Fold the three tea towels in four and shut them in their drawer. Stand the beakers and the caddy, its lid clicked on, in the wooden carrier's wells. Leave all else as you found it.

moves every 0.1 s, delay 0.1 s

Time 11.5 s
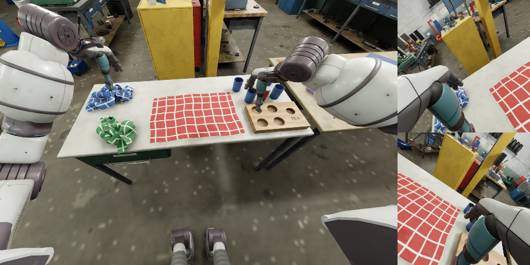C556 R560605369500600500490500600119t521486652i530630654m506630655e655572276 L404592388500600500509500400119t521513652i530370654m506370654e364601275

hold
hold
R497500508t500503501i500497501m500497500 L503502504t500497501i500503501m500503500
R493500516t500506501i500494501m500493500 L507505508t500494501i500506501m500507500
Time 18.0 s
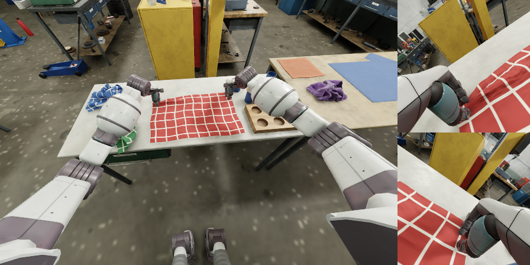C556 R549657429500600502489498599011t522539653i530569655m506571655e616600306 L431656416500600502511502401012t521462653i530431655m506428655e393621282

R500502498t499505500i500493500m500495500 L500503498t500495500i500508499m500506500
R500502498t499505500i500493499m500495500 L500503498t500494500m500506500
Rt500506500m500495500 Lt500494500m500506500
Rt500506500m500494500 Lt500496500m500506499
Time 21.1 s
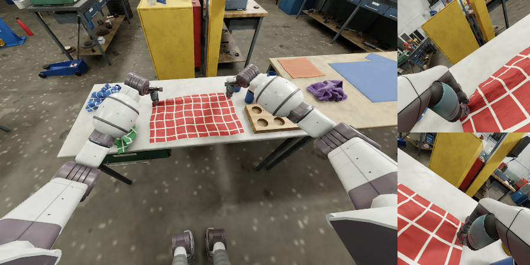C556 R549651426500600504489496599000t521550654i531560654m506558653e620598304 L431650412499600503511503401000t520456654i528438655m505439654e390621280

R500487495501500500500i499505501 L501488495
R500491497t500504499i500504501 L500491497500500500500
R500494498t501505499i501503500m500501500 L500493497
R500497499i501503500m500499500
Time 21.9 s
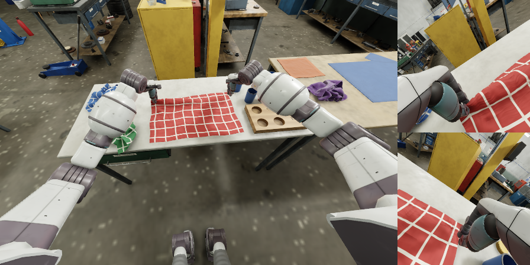C556 R549645423500600505489495599000t520548654i530561654m506564654e623596303 L431644409500600505511505401000t520456654i528438655m505439654e389621279

Ri501504500
Ri501503500
Ri500503500
hold
Ri500504500
Ri501504500
Ri501504500
Ri501504500
Ri500504500
Ri500504500
Ri500504500
Ri501504500
Rt500503499i501504500
Rt500502499i501506501m500501500
R499501502t500492500i501513502m500511501
R498502505t500478500i501526501m500521501
R497503507t501473500i500530500m500525501
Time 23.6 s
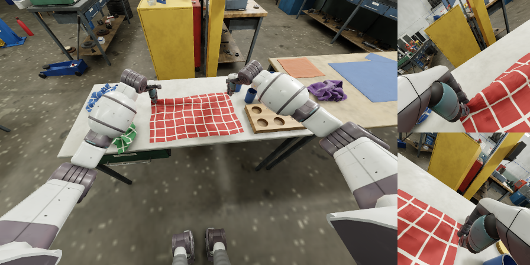C556 R549645424500600505489495599002t520545653i531566656m505569655e622596303 L431644410500600505511505401000t520456654i528438655m505439654e389621279

R497503509t501480500i499522499m500516499
R497503509i499513498m500511499
R497504509499500500500i499504499
R497505509t501500500e490504505
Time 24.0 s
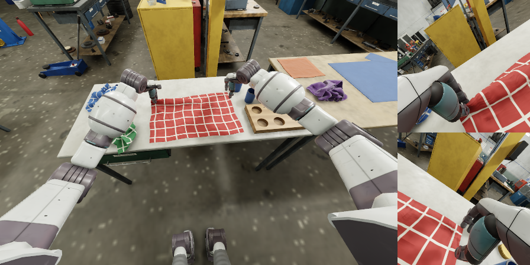C556 R547646427500600505489495599050t520522653i531593655m505591654e620597305 L431644409500600505511505401000t520456654i528438655m505439654e389621279

R497505509
R498506508
R497507507500500500500i500499500
R497508506t500501500
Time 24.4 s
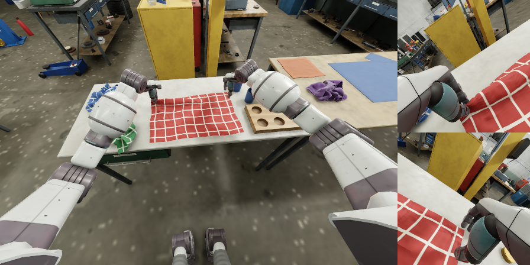C556 R546649431500600504489496599051t521522653i530594655m505593654e616598307 L431644409499600505511505401000t520456654i528438655m505439654e389621279

R498509504499500500500
R500509503
R500510501
R500511500
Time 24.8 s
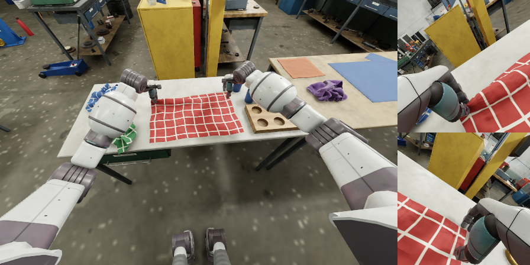C556 R546652432500600502489497599050t521523653i530593655m505593654e614598309 L431644409500600505511505401000t520456654i528438655m505439654e389621279

R500510500
R500508500
R500507500
R500506500
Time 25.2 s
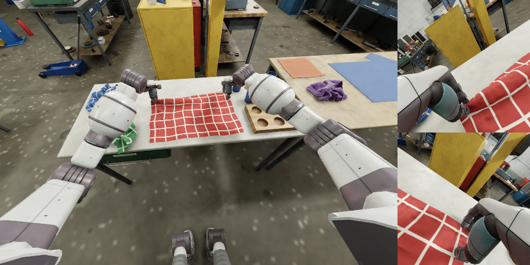C556 R546656432500600503489497599050t521523653i530593655m505593654e613600308 L431644409500600505511505401000t520456654i528438655m505439654e389621279

R500504500
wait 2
Rt501500500
hold
Rt501503500i500497500m500497500
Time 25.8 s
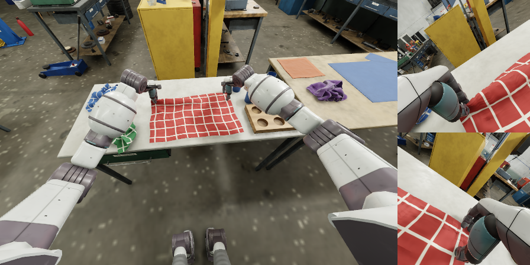C556 R546657432500600502489498599050t521523653i530593655m505593654e612600309 L431644410500600505511505401000t520456654i528438655m505439654e389621279

R500503499t501505500i500495500m500495500
R500503498i500495500
R501503498i500494500m500495500
R501503498t500504500i500494500m500495500
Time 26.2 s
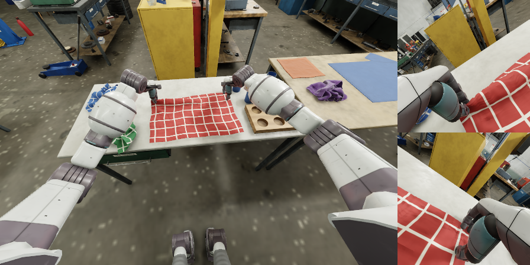C556 R546657432500600502489498599042t521526653i530588655m505589654e613600308 L431644410500600505511505401000t520456654i528438655m505439654e389621279

R500503497t500504500i500494500m500495500
R500503497500500500500t500504500i500494500m500495500
R501503497t500504500i500494500m500495500
R501503498t501504500i500494500m500495500
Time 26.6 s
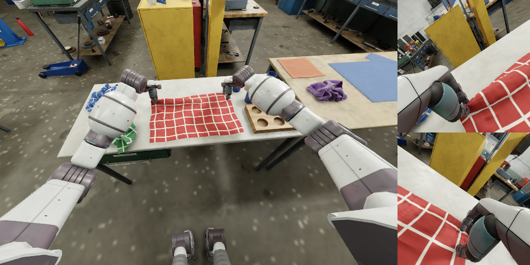C556 R546657431500600502489498599032t521530653i530581655m505582654e613600308 L431644410500600505511505401000t520456654i528438655m505439654e389621279

R501503498t501504500i500494500m500495500
R501503497t500505500i500494500m500495500
Rt500505500i500494500m500495500
R501504497t500505500i500494500m500495500
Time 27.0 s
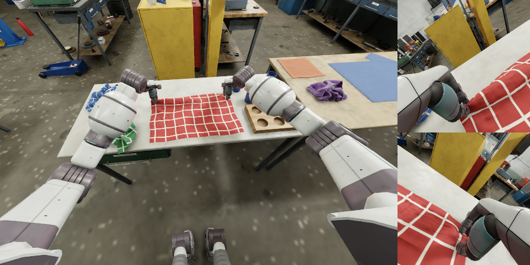C556 R546657430500600502489498599021t521534653i530574655m506576654e614600307 L431644410500600505511505401000t520456654i528438655m505439654e389621279

Rt500505500i500494500m500495500
R501504497t501505500i500493499m500495500
R501504497t501505500i500493499m500495500
R501504497t501506500i500494499m500495500
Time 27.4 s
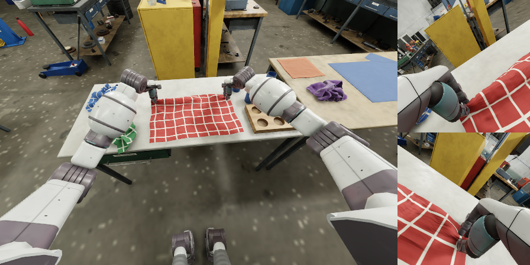C556 R546657429499600502489498599009t521539653i530566655m506570655e615600307 L431644410500600505511505401000t520456654i528438655m505439654e389621279

R501503498t501505500i500495500m500495500
R501503498t500505500m500495500
Rt500506500m500495500
Rt500507500m500495500
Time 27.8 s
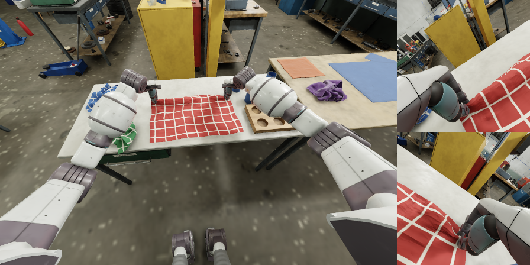C556 R546657428499600502489498599000t521543654i530562655m505564655e615600306 L431644410500600505511505401000t520456654i528438655m505439654e389621279

R501504500t500505500
Rt501512496i499492497m501496498
Rt503523492i498484494m501492496
Rt504533486i498478490m501489494
hold
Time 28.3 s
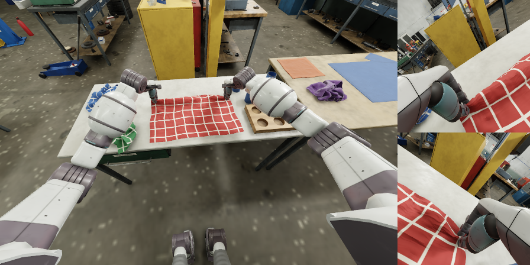C556 R546657428499600502489498599000t521545654i530563655m506561655e616600306 L431644410500600505511505401000t520456654i528438655m505439654e389621279

hold
hold
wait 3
R501499499
R501494497 L501500500501500500500
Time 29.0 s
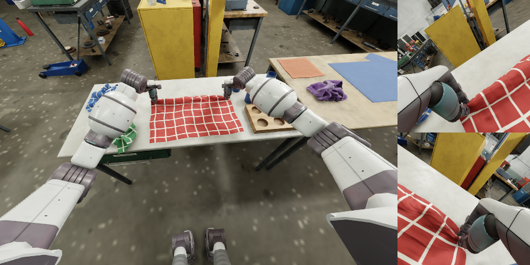C556 R546657428499600502489498599000t521545654i530562655m505559654e616600306 L431644410500600505511505401000t520456654i528438655m505439654e389621279

R502486494502500500500 L501499499
R501480492503500500500 L500497497501500500500
R502479489503500500500e511498492 L500496495501500501500
R502480488502500500500 L501496494502500501500
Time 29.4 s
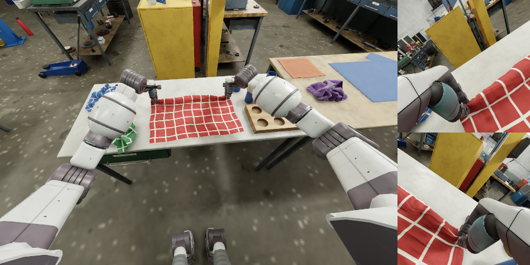C556 R546651425500600505489495599000t520546654i530561655m505559654e619599304 L431643409500600506511506401000t520456654i528438655m505439654e388621278

R502482486502500501500 L501497493
R503482485503500501500 L501496492501500500500
R503484483503500500500 L501494490502500500500
R503485482503500500500 L502493487503500500500
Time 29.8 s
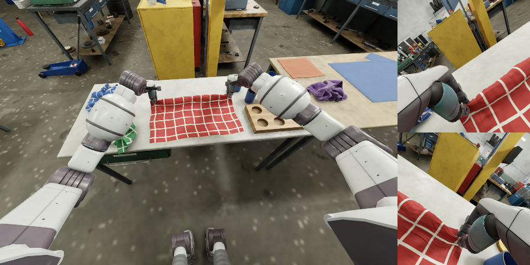C556 R547643420499600509489491599000t520546654i530561655m505559654e624598300 L432642406499600508510509401000t520456654i528438655m505439654e387622276

R503487480503500501500 L502492483504500500500e489502485
R504489479504500501500 L501490481504500500500
R504490479504500500500 L502490479504500500500
R504491480503500500500 L502491478503500501500
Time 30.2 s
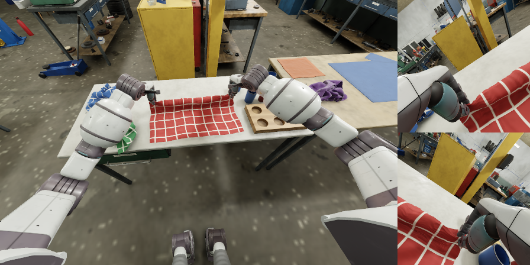C556 R549638412498599515490485598000t520546654i530561655m505559654e631596294 L432638399499599514511514402000t520456654i528438655m505439654e383623270

R503493480503500500500 L502492478503500501500
R504495479503500501500 L502493478503500500500
R503497478503500501500 L502495477503500500500
R504498477503500500500 L502497476503500500500
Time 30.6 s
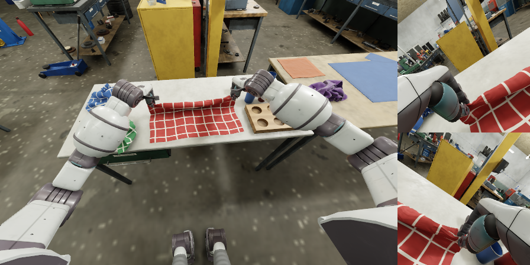C556 R550635403498598519490481598000t520546654i530561655m505559654e637595288 L433635390498598519510519402000t520456654i528438655m505439654e380625262

R503501477503500500500 L503501476504500501500
R504504477503500500500 L503504476504500501500
R503506477504500500500 L502506477503500501500
R503507478504500501500 L502506478503500500500
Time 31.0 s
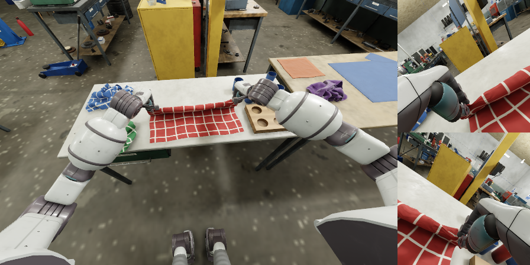C556 R552635394498597524490476596000t520546654i530561655m505559654e643594280 L434635381497597525510525404000t520456654i528438655m505440654e377627253

R502506483 L502506482502500500500e493501481
R502505488501500500500e505502488 L501505487502500500500
R497502493501499500500e495518488 L500504492
R495502495501499500500e481545479 L501505492501500500500
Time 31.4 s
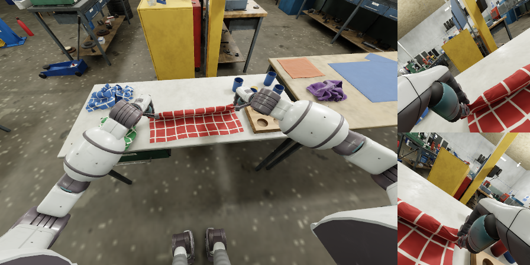C556 R553637388497596528490472596000t520546654i530561654m505559654e646594274 L435637374497596528510528405000t520456654i528438655m505440654e374628245

R500503495501500500500e471559470 L501503492
R505504495e478542475
R505502498e490518488
L500501500
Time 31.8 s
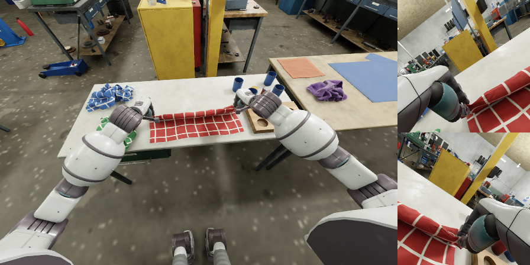C556 R553638386496596529490471595000t520546654i530561654m505559654e638612264 L435638372497596529510529405000t520456654i528438655m505440654e374628242

hold
L500501500
hold
L500500499501500500500
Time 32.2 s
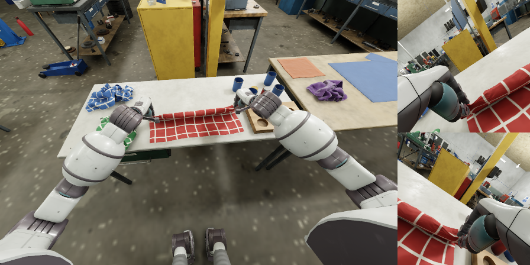C556 R553638386497596529490471595000t520546654i530561654m505559654e638613264 L435638372497596529510529405000t520456654i528438655m505440654e374628241

hold
L500501500
hold
hold
